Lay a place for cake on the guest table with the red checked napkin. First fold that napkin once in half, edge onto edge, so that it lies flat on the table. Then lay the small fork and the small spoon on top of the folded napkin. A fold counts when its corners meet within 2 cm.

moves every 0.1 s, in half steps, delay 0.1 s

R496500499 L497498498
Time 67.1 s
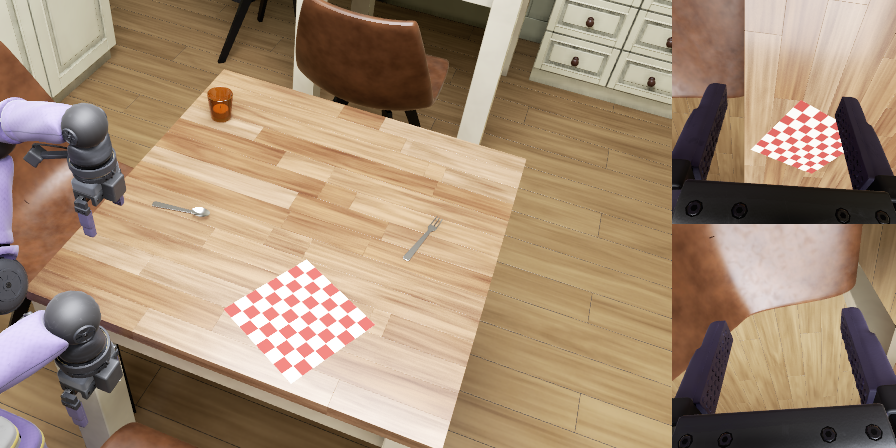C546 R432721372500600500535500594068e387686340 L420708446500600500535500594068e372684465

E493498
E476494
L497500500 E451488
E422481
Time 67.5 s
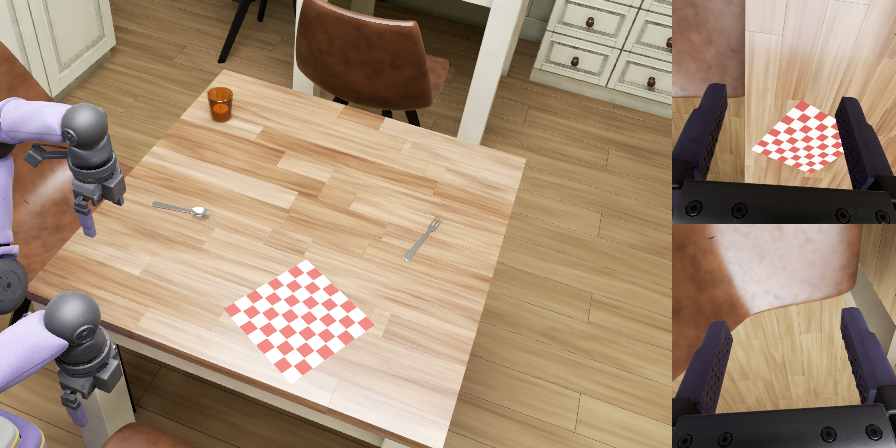C546 R432721372500600500535500594068e386686340 L420708445500600500535500593068e372684465

E395475
E371469
E352465
E340461
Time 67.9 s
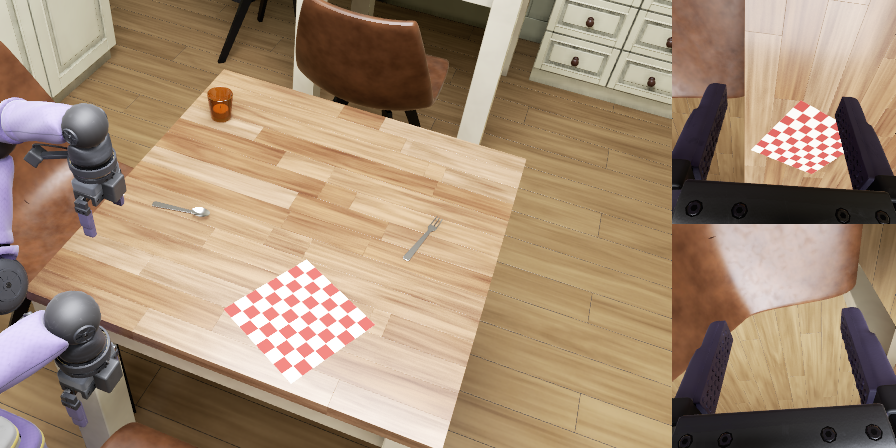C546 R432721372500600500535500594068e387686340 L420708445500600500535500593068e372684465

R498498498 E334460
E334460
E341462
E355465
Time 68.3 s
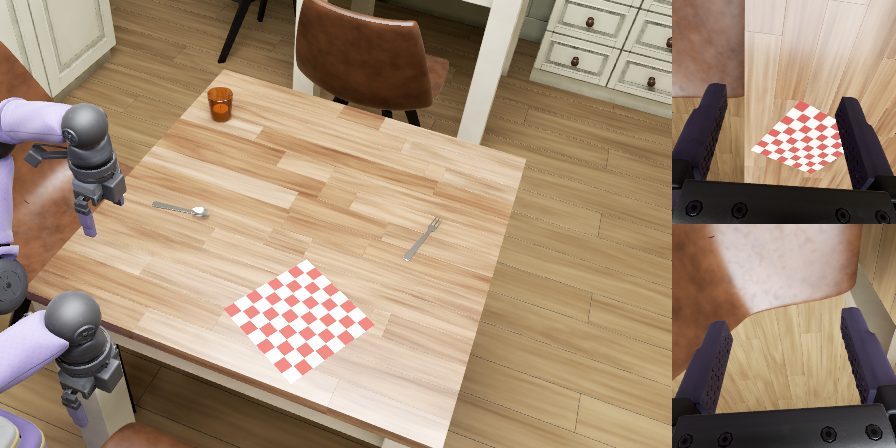C546 R432721372500600500535500594068e387686340 L420708445500600500535500594068e372684465

E374470
E399476
E428482
E458490
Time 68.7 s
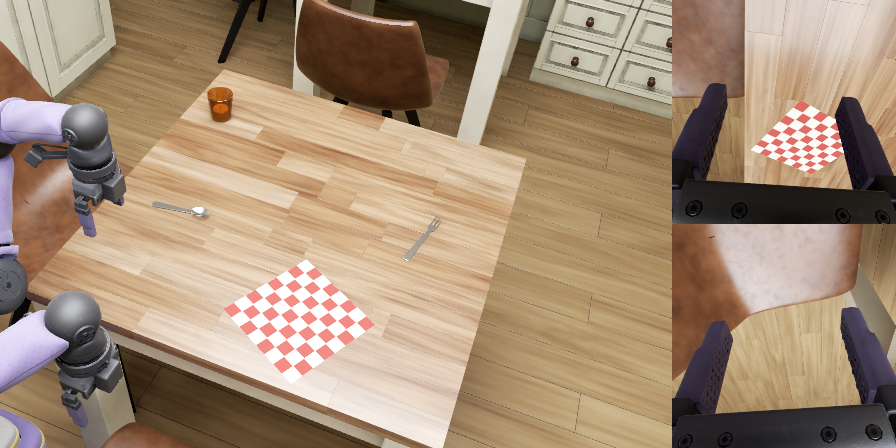C546 R432721372500600500535500594068e387686340 L420708446500600500535500594068e372684465

hold
hold
hold
hold
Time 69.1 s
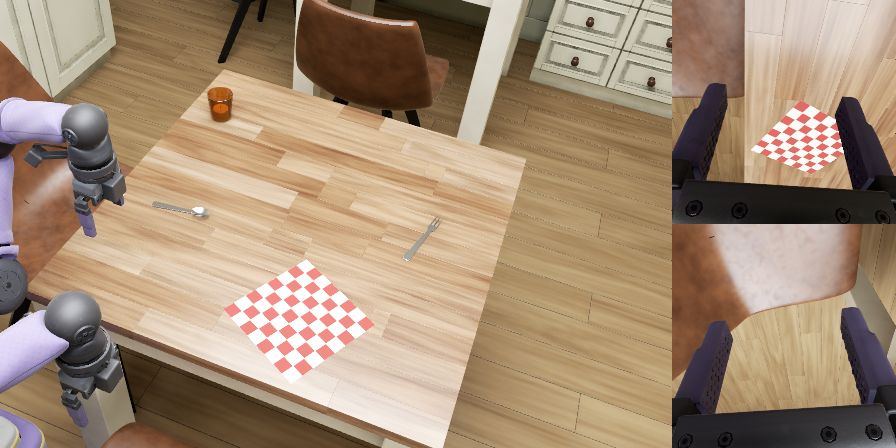C546 R432721372500600500535500594068e387686340 L420708446500600500535500594068e372684465

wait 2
E501500
E513502
E534507
E562514
E591520
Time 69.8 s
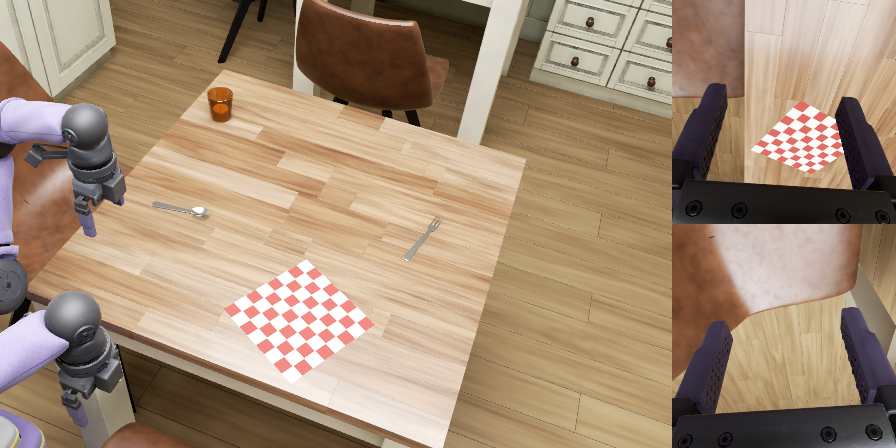C546 R432721372500600500535500594068e387686340 L420708446500600500535500594068e372684465

E618526
E639531
E655534
E664536
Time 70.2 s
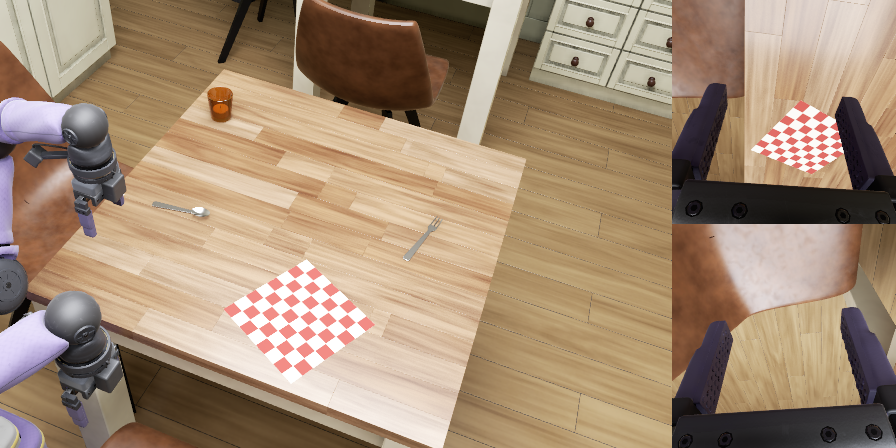C546 R432721372500600500535500594068e387686340 L420708446500600500535500594068e372684465

E666537
E660536
E648533
E629528
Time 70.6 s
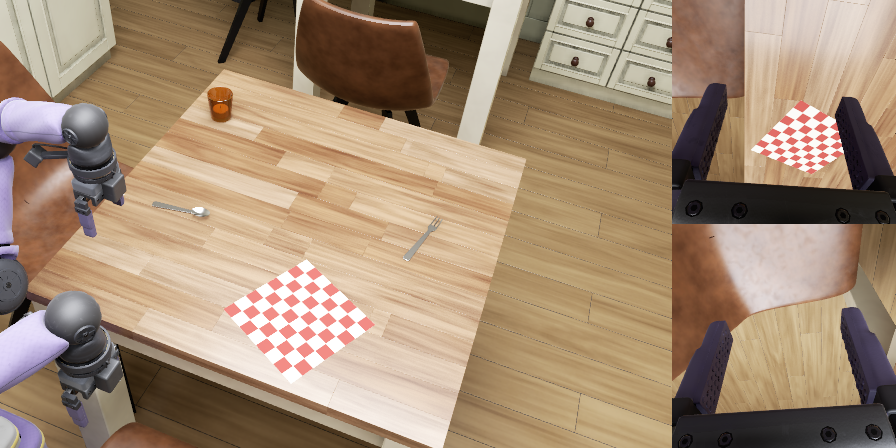C546 R432721372500600500535500594068e387686340 L420708446500600500535500594068e372684465

E606523
E577517
E546510
hold
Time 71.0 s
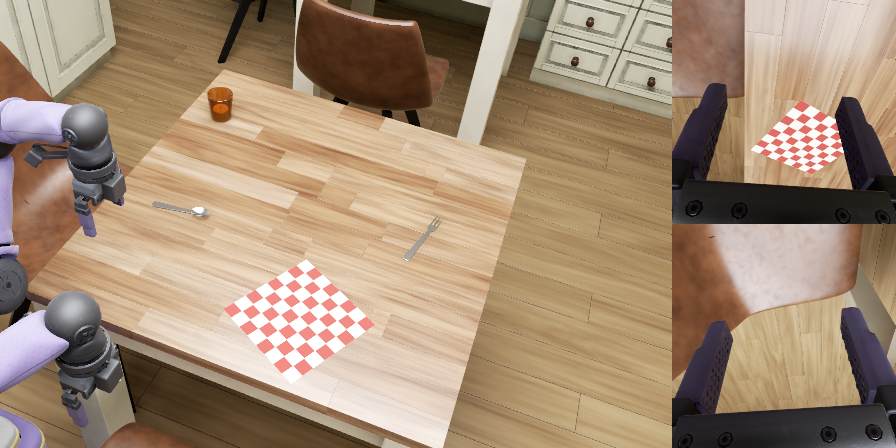C546 R432721372500600500535500594068e387686340 L420708446500600500535500594068e372684465

hold
hold
hold
hold
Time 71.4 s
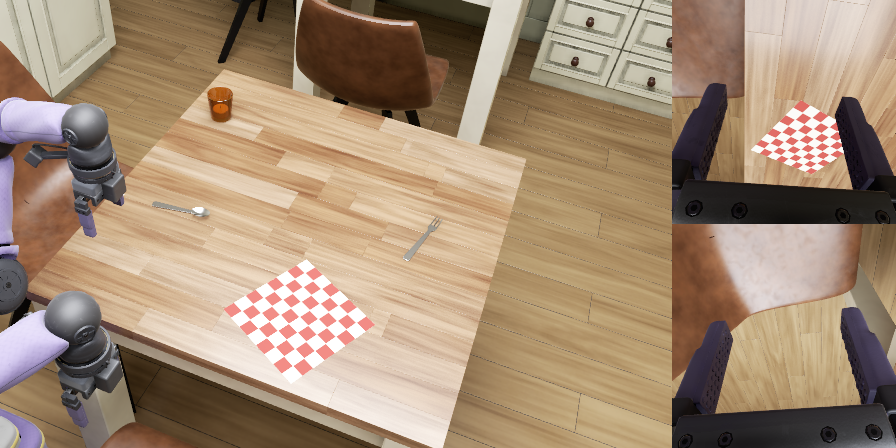C546 R432721372500600500535500594068e387686340 L420708446500600500535500594068e372684465

hold
R506494499502476487500 L497498498500500500460
R517488499506452473500 L497498498500500500460
R526480500510438466500 L497498498500500500460
R534474503517430463500 L498498499501500498460
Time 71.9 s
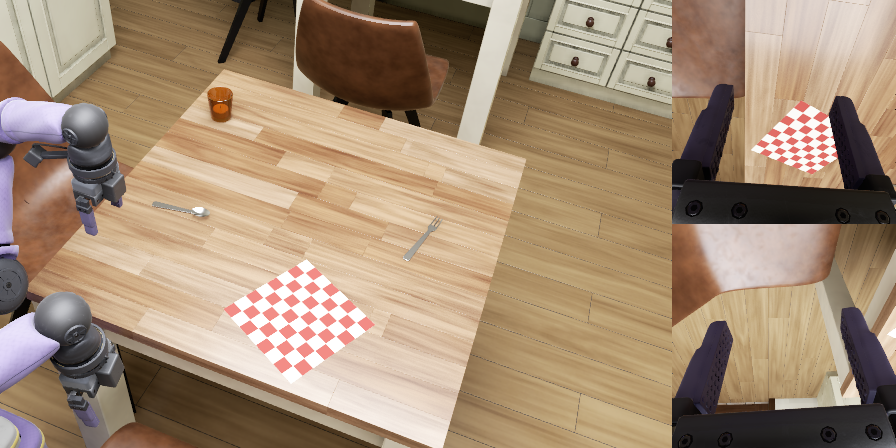C546 R435719372512599504512494599068e386686338 L420708445499600500535500594053e372684465

R538470504521426464500 L497498501501500498471
R537470505525430466500e512526467 L497498501500500500500
R524478506524444475500
R511486505520460484500
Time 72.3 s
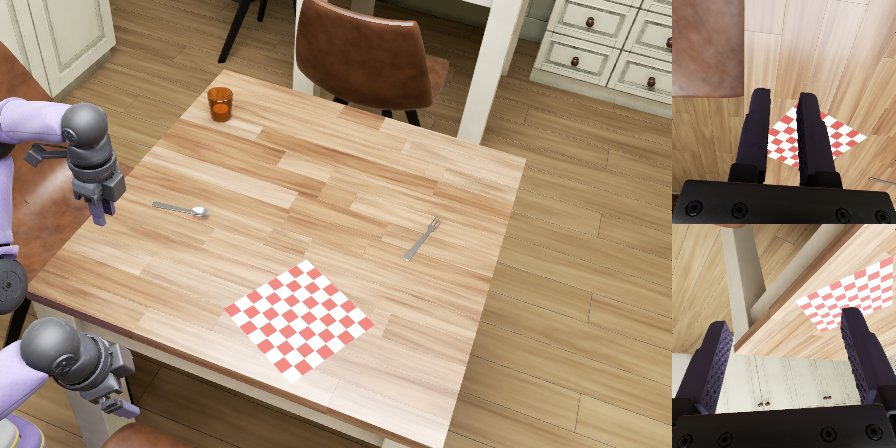C546 R443713373528591532457482589068e386690329 L420708446500600500535500594016e372684465

R505490503515468488500e530544486 L497500498
R502492501509482494500e530544494
hold
hold
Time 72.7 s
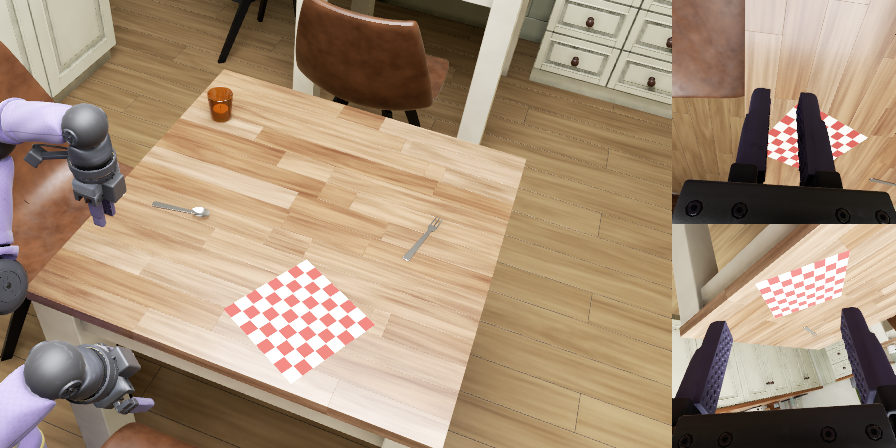C546 R445712374526585545440478577068e390697325 L420708445500600500535500594016e372684465

R496500499500500500500
hold
hold
hold
R494498498 L496498499
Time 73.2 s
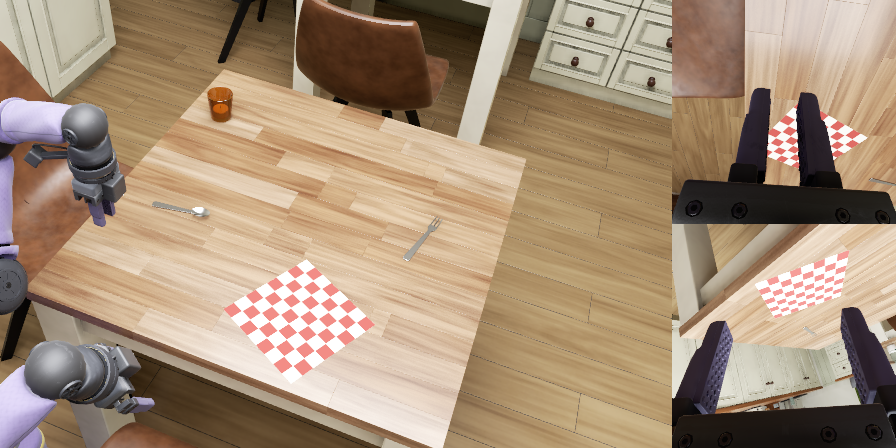C546 R445712374526585545440478577068e391697325 L420708445500600500535500594016e372684465

L494496498
R494498498
hold
hold
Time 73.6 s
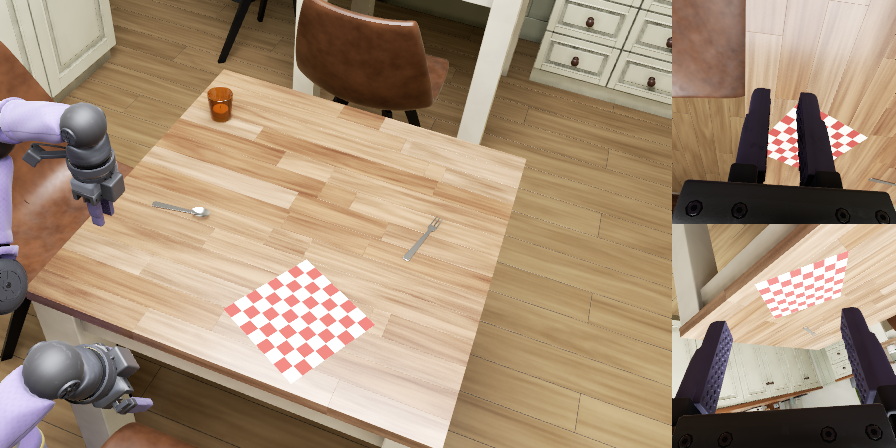C546 R445711374526585545440478577068e391697325 L419708445500600500535500594016e372684465

hold
L499500502501500498500
L506502506502496494500
L513504513500492488500
L522506524501490484500
L531508532503486478500
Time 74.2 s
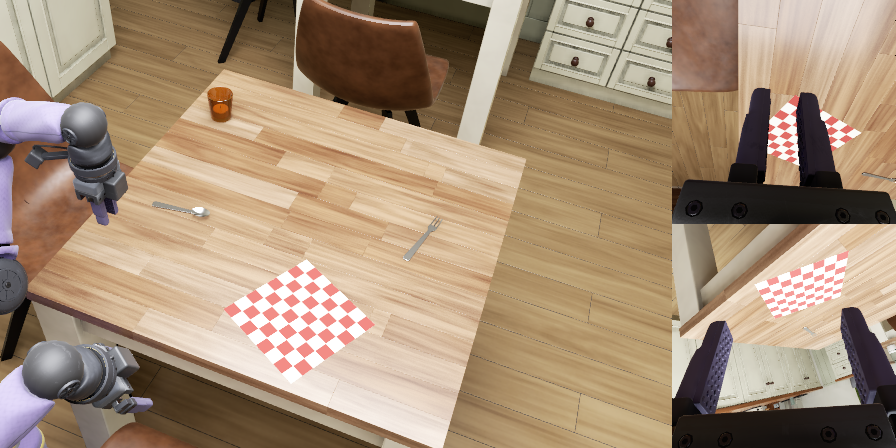C546 R445712374526585545440478577068e391697325 L421708447504600501533498595016e371685466

L540508541507482471500
L547506552509480465500
L555506562509480461500
L559504570511480454500
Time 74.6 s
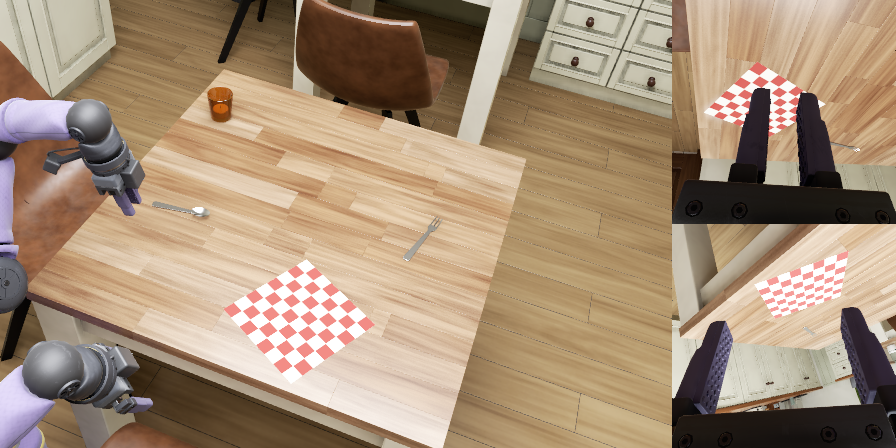C546 R445712374526585545440478577068e390697325 L430710456524597506519489598016e370689470

L562500577513480451500
L564494580517482449500
L566488582520486444500
L565480576524490442500
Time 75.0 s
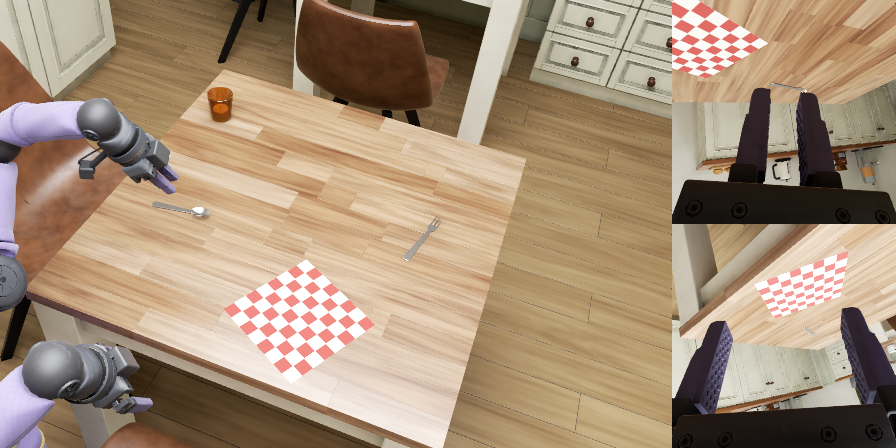C546 R445711374526585545440478577068e390697325 L445711473554582519499477597016e369696475

L563472565527496441500
L561468549532504440500e509548523
L558462528535512439500e515554524
L556458498537522440500e517552521
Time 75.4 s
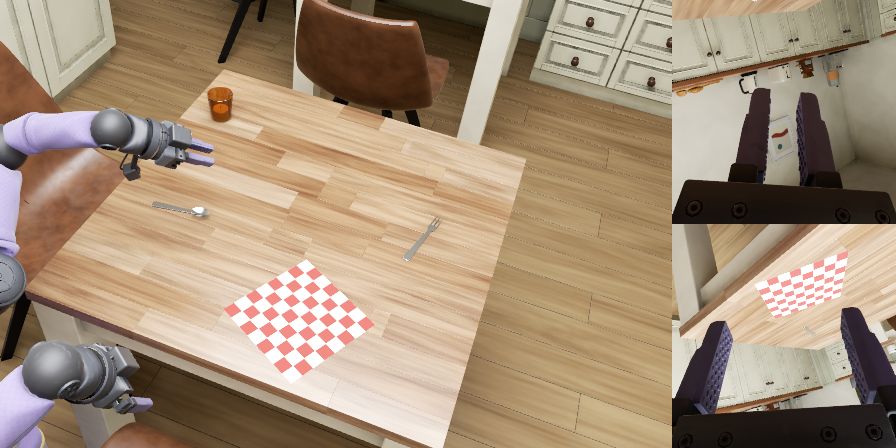C546 R444712374526585545440478577068e390698325 L459706488582546534483463591016e368705480

L550458468542532444500e522550517
L543460438547542447500
L533466407549550451500
L517478382553554456500
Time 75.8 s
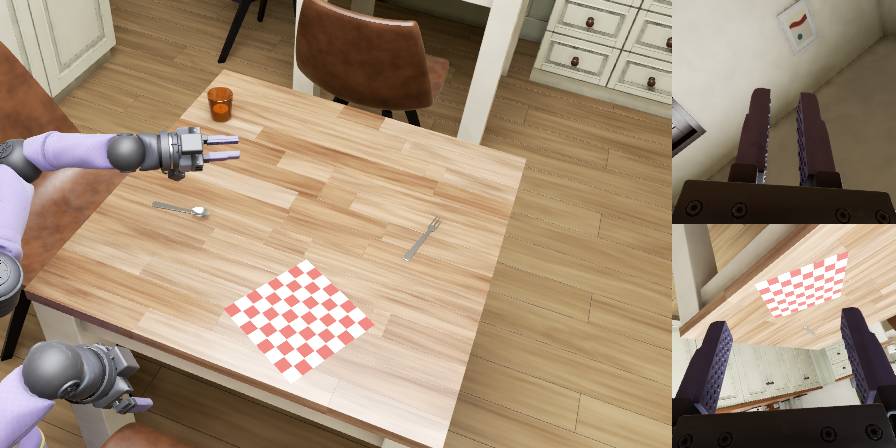C546 R445712374526585545440478577068e390698325 L471698482598499519484444581016e372716484

L504492366557556461500e533538505
L490510359561556468500
L478532361566554476500
L473546370569552478500
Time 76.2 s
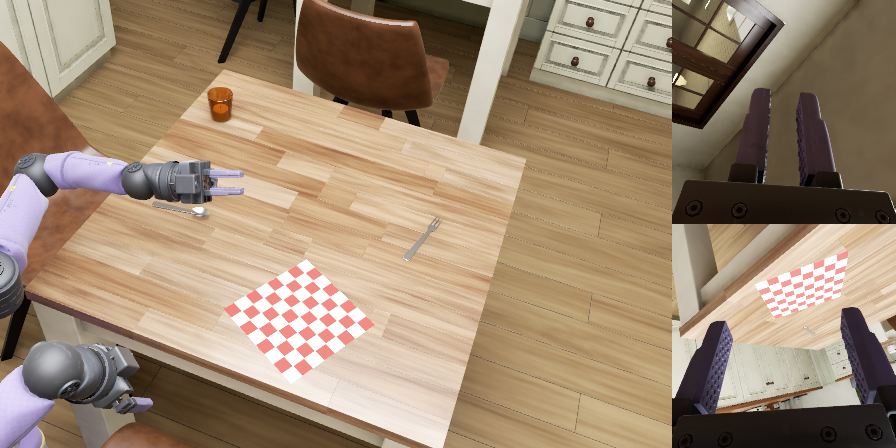C546 R445711374526585545440478577068e390697325 L473697455592473472493417556016e378725485

L472564381573546483500e535514497
Re504502505 L471580398574540489500e537522495
L474592416576534493500e537520495
Re505504503 L478598438578526494500e536512493
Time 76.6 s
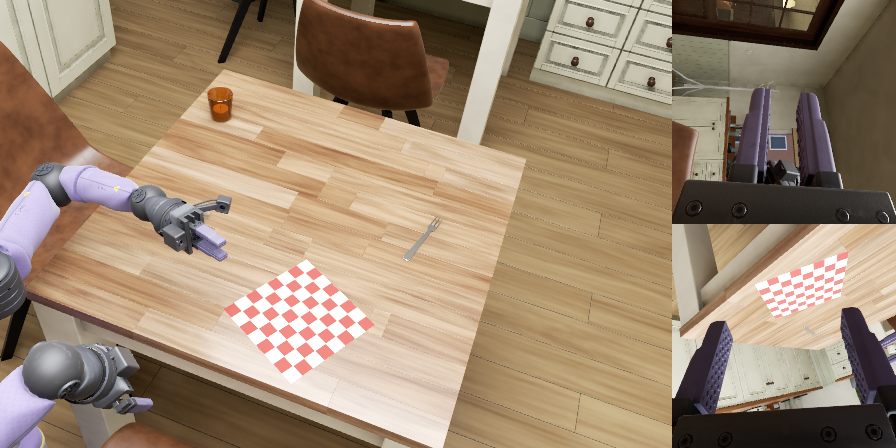C546 R445712374526585545440478577068e390697325 L468710429572489431493401508016e384729484

L486600460577520496500e532506492
Re507504504 L494594480577514496500e532504492
L503586499574506496500e532504488
L509572515571498494500e527496491
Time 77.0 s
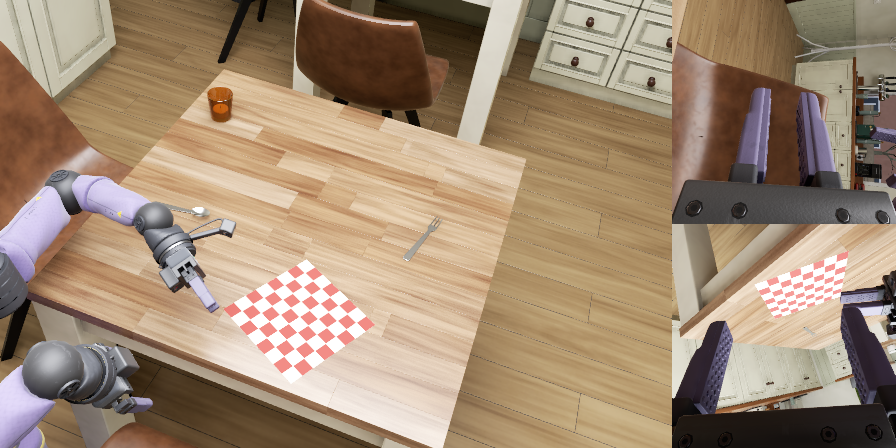C546 R445711374526585545440478577068e391698325 L465732420561530426486413453016e390732483

L515560529568494492500e525494490
L519544536561490490500e523494491
L520530542555486488500e521492490
L521516545551484488500e520492492
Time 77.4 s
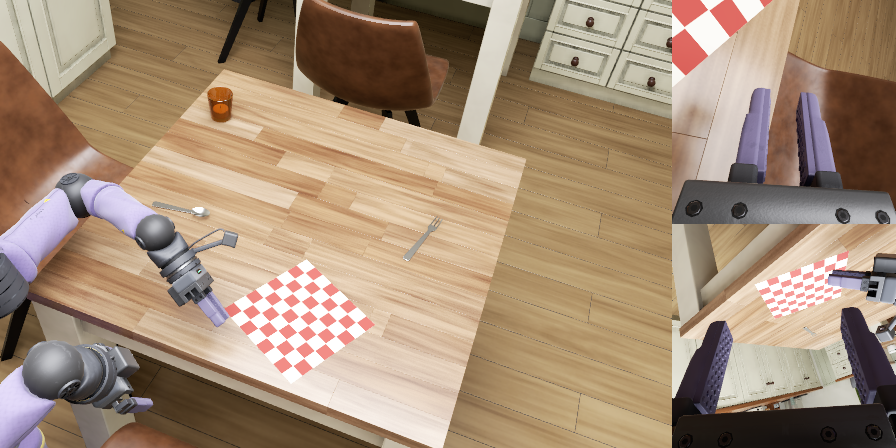C546 R445712374526585545440478577068e391698325 L469746425565558452485447416016e394731482

L521504545545484486500e518492490
L520496542538484486500e515492491
L516490537533484486500e514492493
L512486529528486487500e513492492
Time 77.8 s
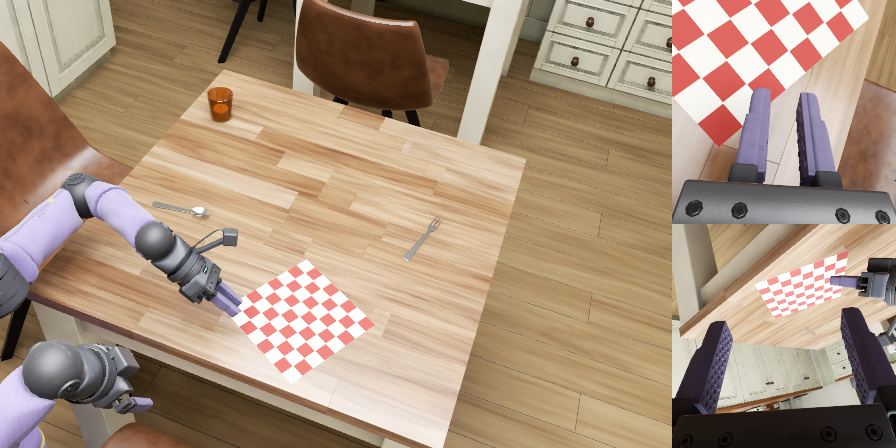C546 R445711374526585545440478577068e391698325 L474749435575563481493480402016e397730481

L508486524521488490500e512494493
L507488519517490492500
L504490512512494493500
L500492507
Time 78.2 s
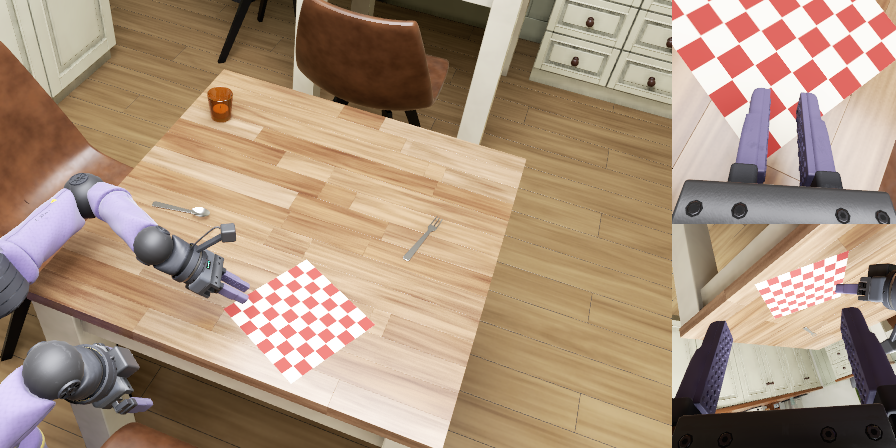C546 R445712374526585545440478577068e391698325 L477746441581559499501498400016e399729480

hold
hold
L497502498
L494524498
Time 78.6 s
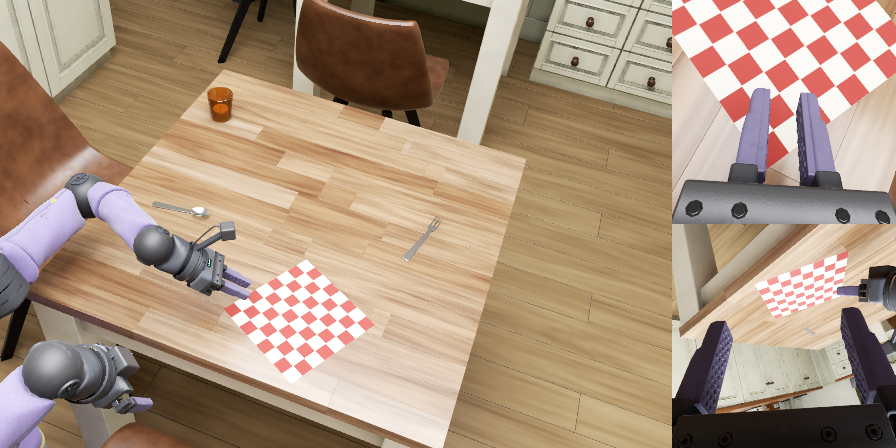C546 R445711374526585545440478577068e391698325 L477745442582557501502500400016e399729480

L491546499502498501500
L493552500
L494548498
L496540499
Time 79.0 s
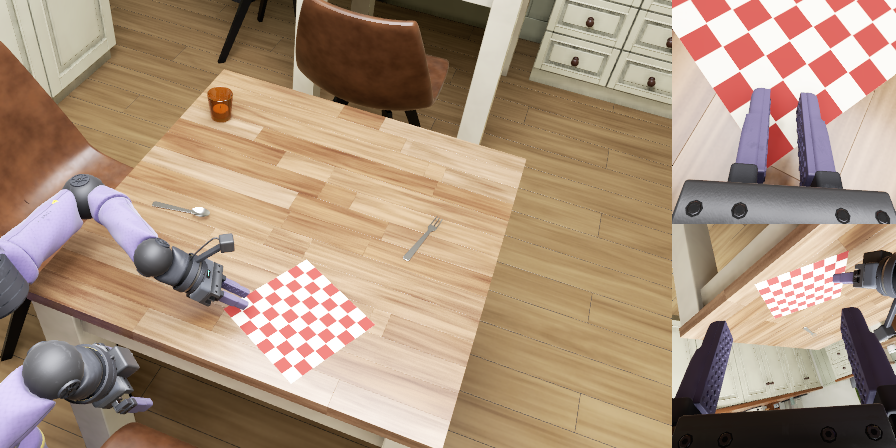C546 R445711374526585545440478577068e391698325 L477754442582558502503500400016e398731480

L496528499
L496518499
L497516501500500500500
L498520499
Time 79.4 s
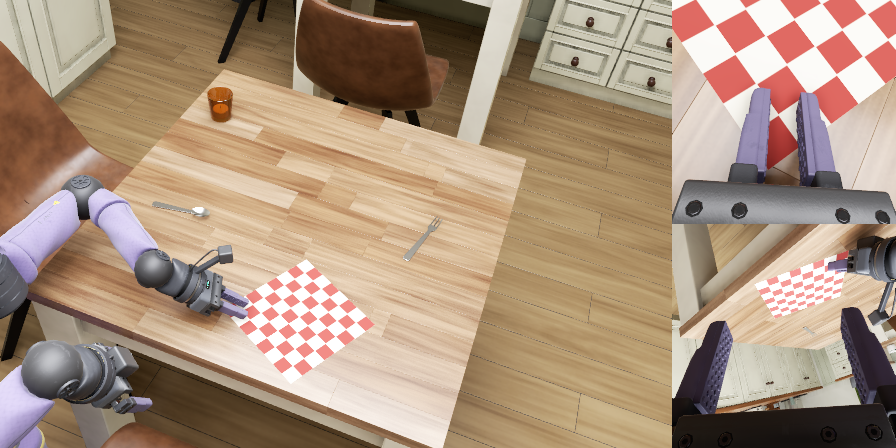C546 R444711374526585545440478577068e391698325 L476760442582557502503500400016e397731481

L498522499
hold
hold
R500500500 L500500500500500500500
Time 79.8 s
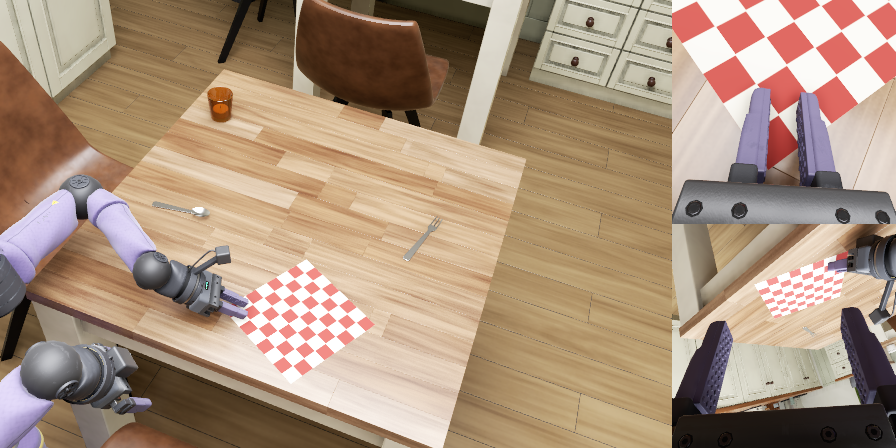C546 R444712374526585545440478577068e391698325 L476760442584555503503501400016e397731481

hold
hold
hold
hold
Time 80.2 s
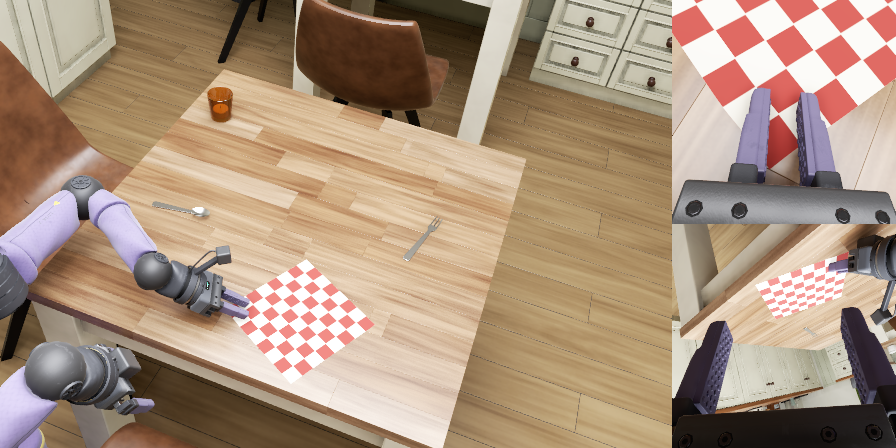C546 R445712374526585545440477577068e391698325 L477760442584554503503501400016e397731481

hold
L496498499
L497496501
L497496501500500507500
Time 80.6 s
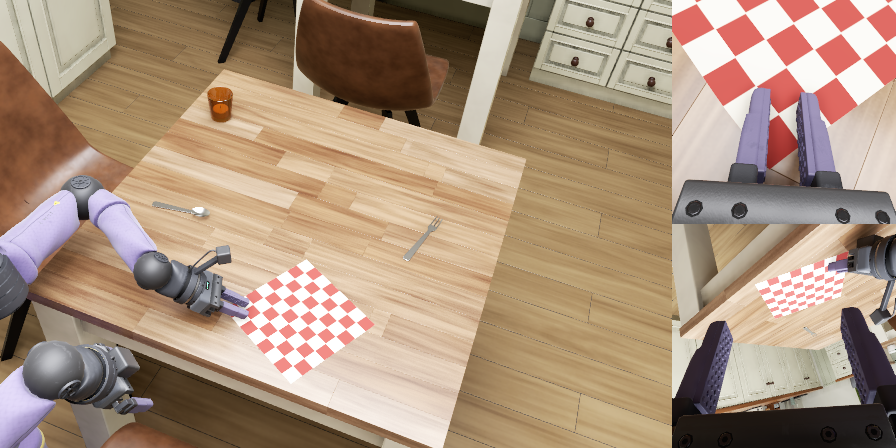C546 R445712374526585545440478577068e391698325 L477760442584554503503501400016e397731481

L493494500498500521500
L488496500499502528500
L491504499
L497510498499500504500
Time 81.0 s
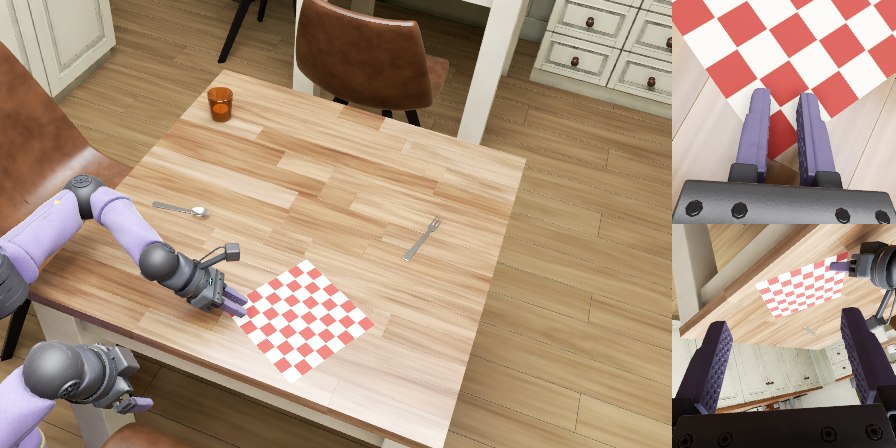C546 R445712374526585545440478577068e391698325 L476759442575566502502500400016e398730480

L497512498
L498514499
L498518499
hold
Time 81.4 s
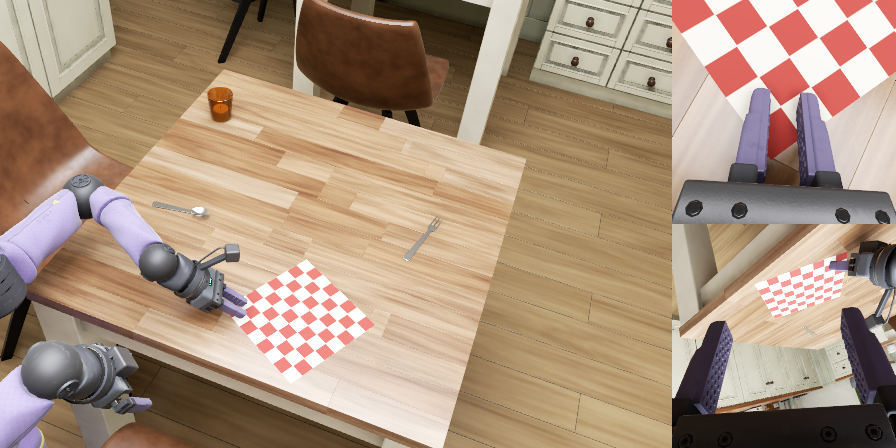C546 R444711374526585545440478577068e391698325 L475760442576565502502500400016e398730480

L498520499
hold
hold
L497510501499500504500
L499504502
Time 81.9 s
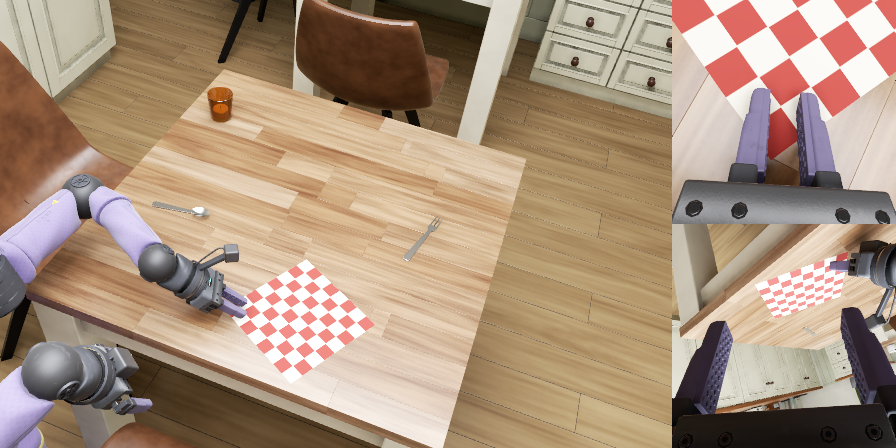C546 R444712374526585545440478577068e391698325 L475760442576564502502500400016e398730480

L507502504499496502500
L518502509500490500500
L533502515501482498500
L545502520501476496500
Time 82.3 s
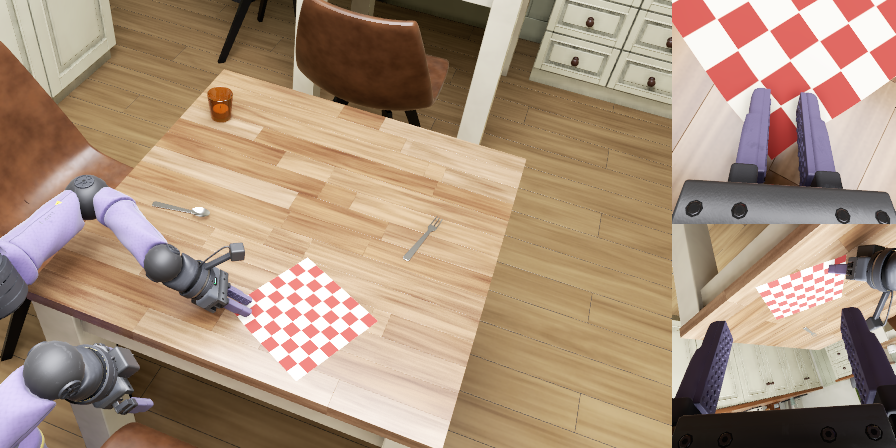C546 R445712374526585545440478577068e391698325 L479760444576565506507500400016e400730479

L550502523502474494500
L551502524502472494500
L554502523502472494500
L550504523503474495500
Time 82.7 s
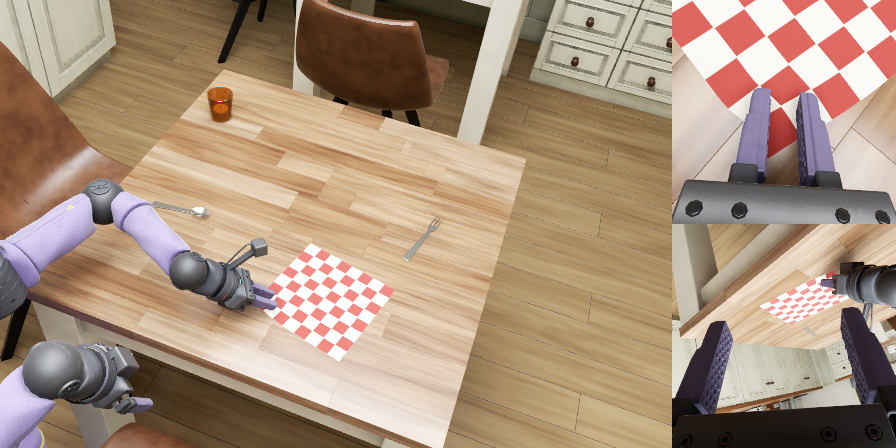C546 R445712374526585545440478577068e391698325 L490760449576562521527500404016e408727474

L538504518502480497500
L524502511501486498500
L512502508501492498500e518494483
Le507494493
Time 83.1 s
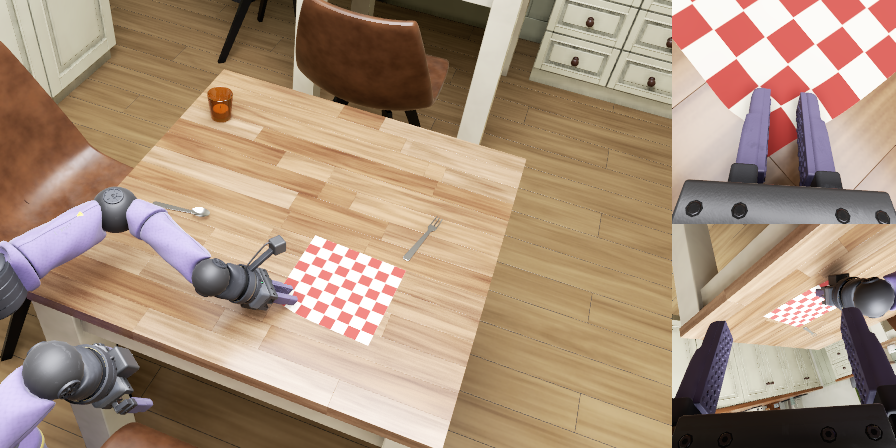C546 R445712374526585545440478577068e391698325 L498760452574560532539500408016e415725468

hold
hold
L513502499
L526502500
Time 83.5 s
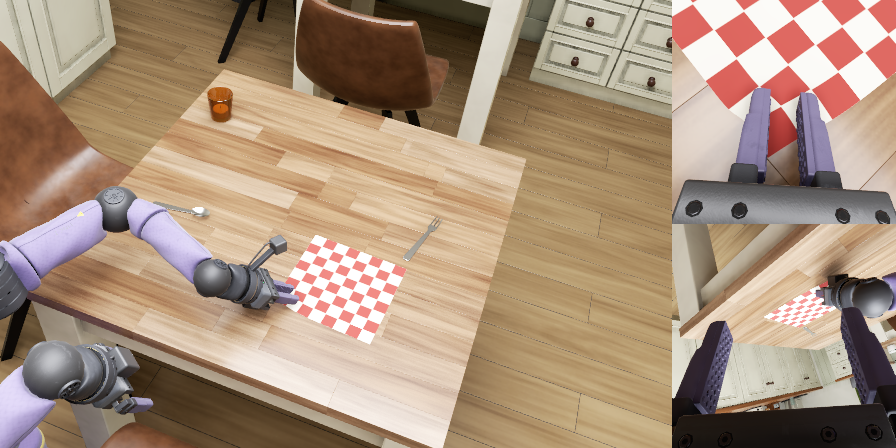C546 R445712374526585545440478577068e391698325 L498760452574559532540500408016e416725468

L527502520
L520502539
L508502532
L501502513
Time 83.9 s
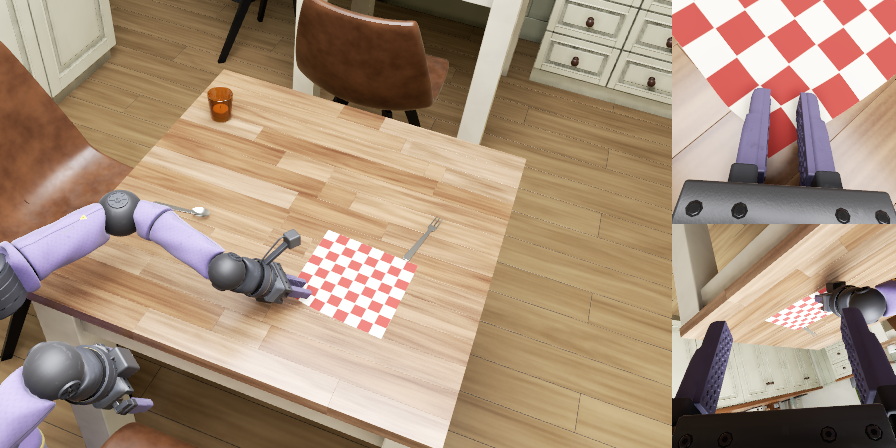C546 R445712374526585545440478577068e391698325 L504760457574559532540500408016e418725466

hold
hold
L497494501501500498500
L499488502502500497500
L500482500502506497500
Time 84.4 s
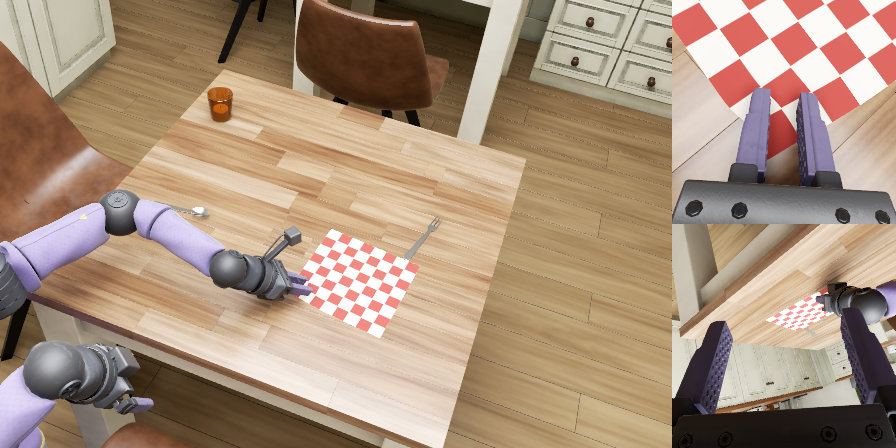C546 R445712374526585545440478577068e391698325 L504759458574559532540500408016e418725466

L502480497499510497540
L509486497
L514496497500502500500
L508502496
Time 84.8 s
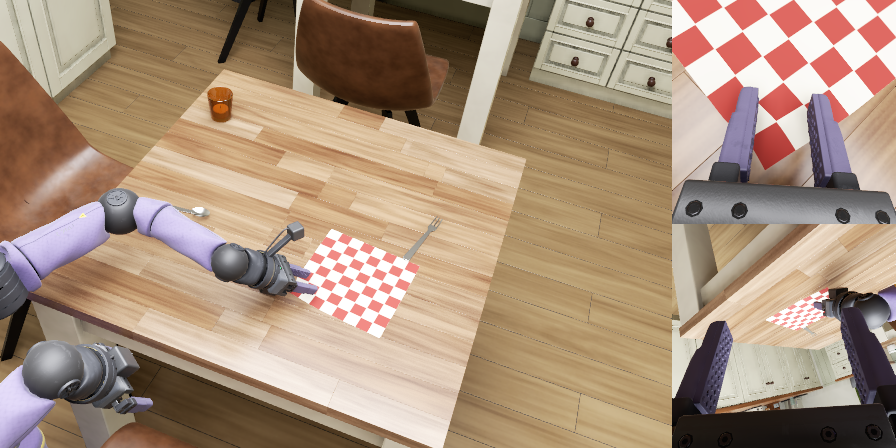C546 R445711374526585545440478577068e391698325 L506757457576558529535500406038e417724466

L498504499
L496504499
L496504499
hold
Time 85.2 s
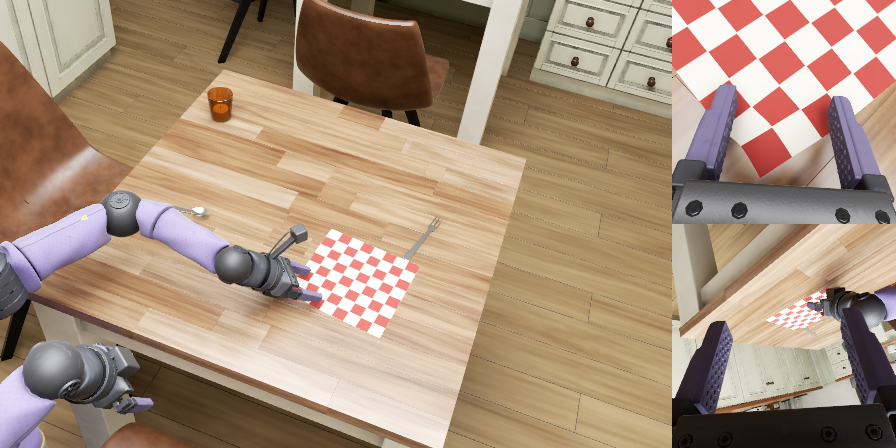C546 R445712374526585545440478577068e391698325 L507758457576558529535500406056e418724465

hold
hold
L500502500
L504506501
L502508501
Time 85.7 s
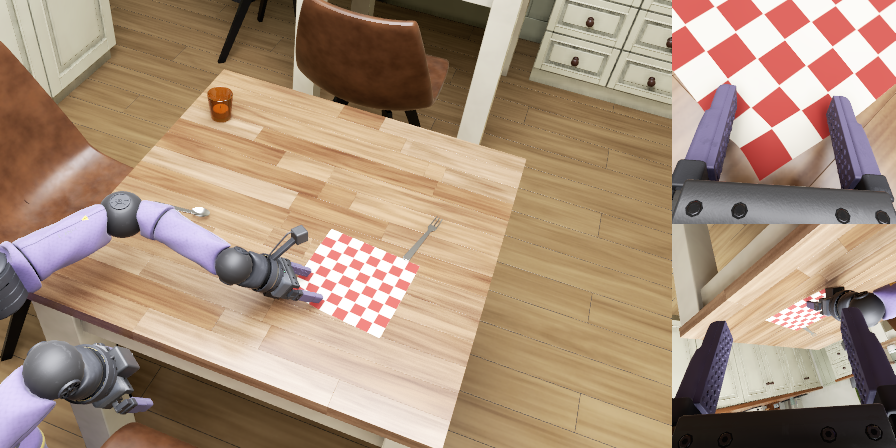C546 R445712374526585545440478577068e391698325 L508759457576558529535500406056e419725465

L497508501
hold
L496504502
L498504511
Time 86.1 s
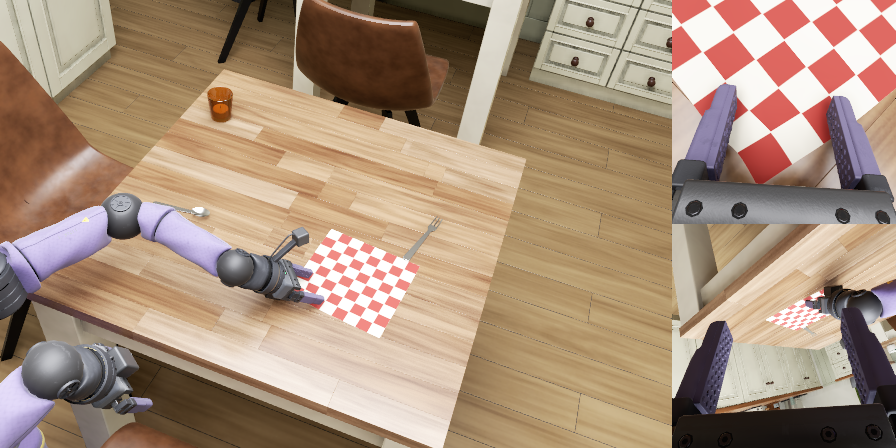C546 R444712374526585545440478577068e391698325 L508760457577557529535500406056e419725465

L501504517
L500504514
hold
L498504503
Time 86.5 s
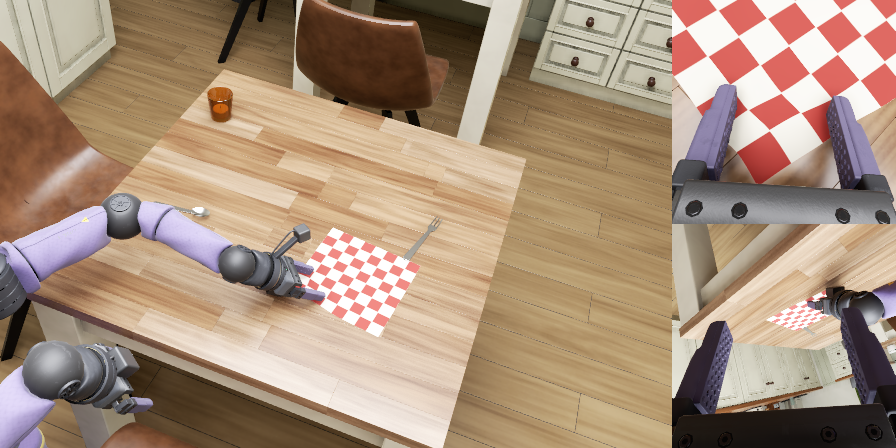C546 R445712374526585545440478577068e391698325 L509760460577557529535500406056e419725465

hold
hold
L491504499
L485502497499500504500
L474502492498500506500
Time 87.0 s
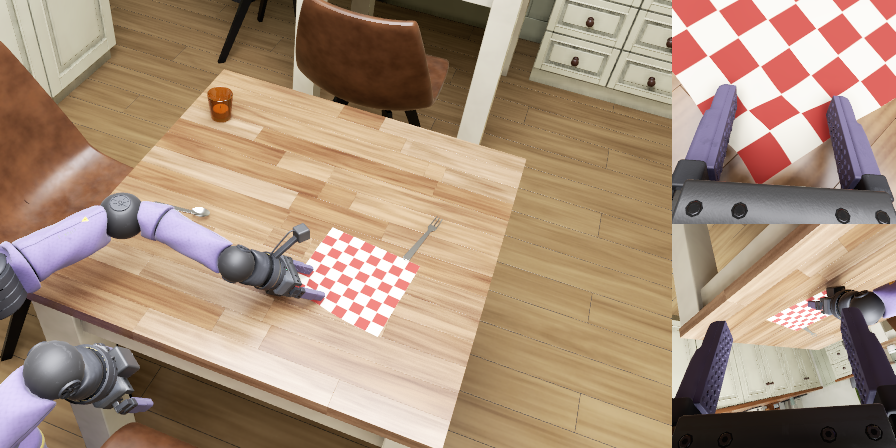C546 R445712374526585545440478577068e391698325 L508760460577558529535500406056e419725465

L464502486497500508500
L456502483496500509500
L453502481496500509500
L451502480498500511500
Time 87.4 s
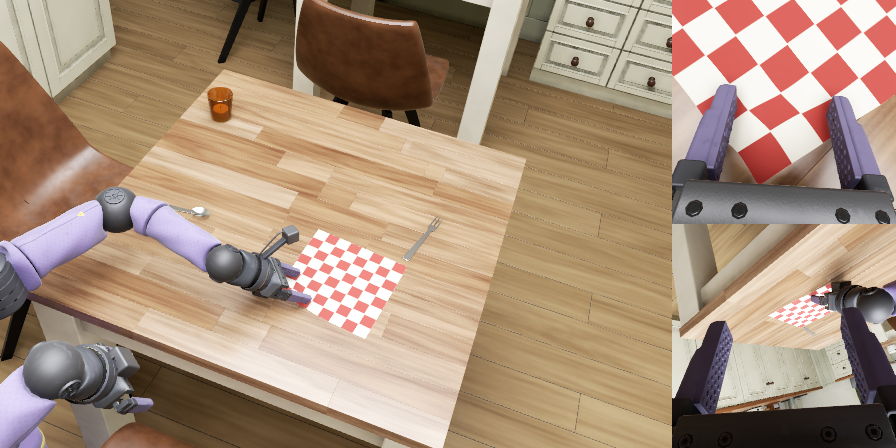C546 R445712374526585545440478577068e391698325 L501760457574562527535500406056e416725468

L449502479497500512500
L448502480495500511500
L450502482496500509500
L451502480498500511500
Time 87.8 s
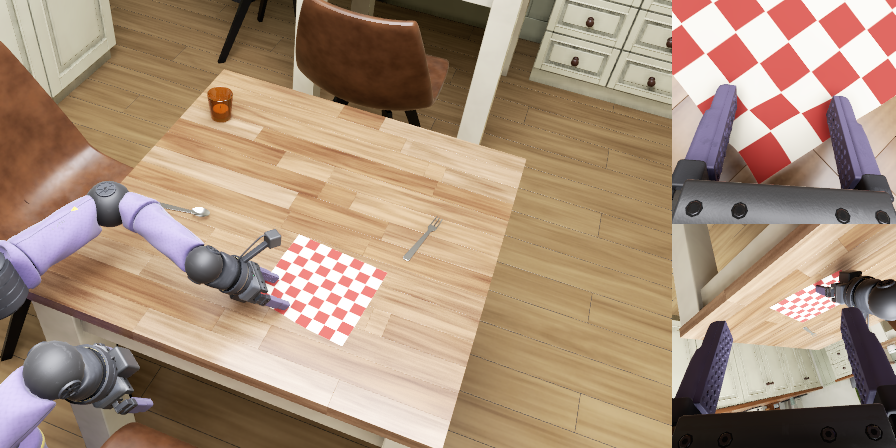C546 R445712374526585545440478577068e391698325 L491760453569567526535500406056e411726472

L451502480497500512500
L450502482495500511500
L450502482496500509500
L450502482498498511500
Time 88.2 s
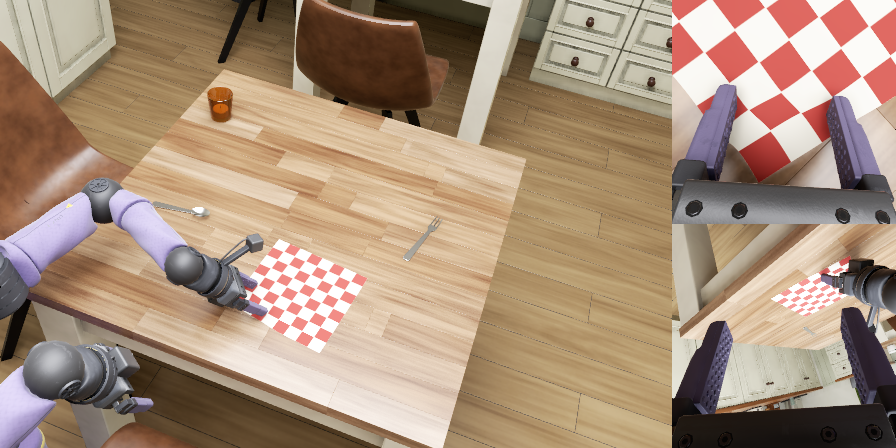C546 R445712374526585545440478577068e391698325 L481760449564573524535500406056e408726475

L451502480497500512500
L449502479495500511500
L451502480496500509500
L454502482496500509500
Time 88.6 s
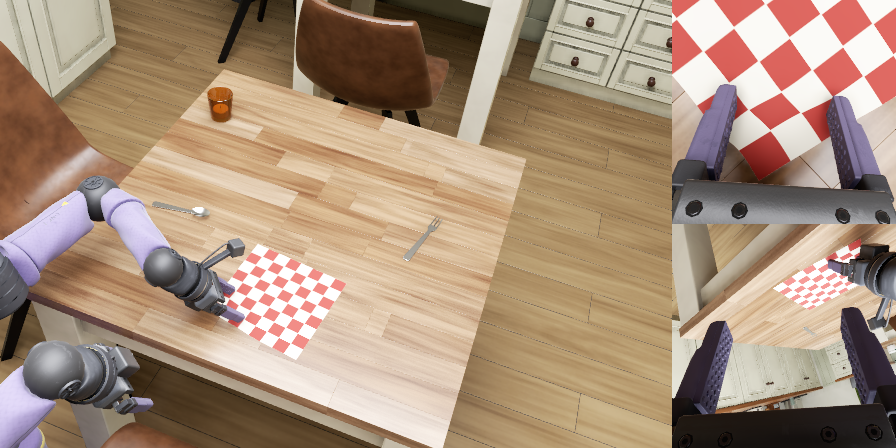C546 R445712374526585545440478577068e391698325 L470760444559577522535500406056e406727476

L462502485496500509500
L472500489
L481500492499500504500
L489492495
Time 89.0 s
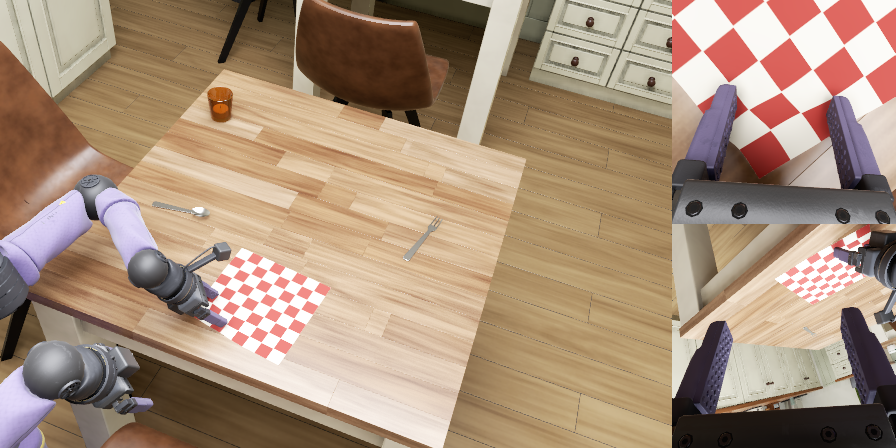C546 R445712374526585545440478577068e391698325 L464760442556580521535500406056e404727477

L494484498
L497470501
L498460499
L497472498
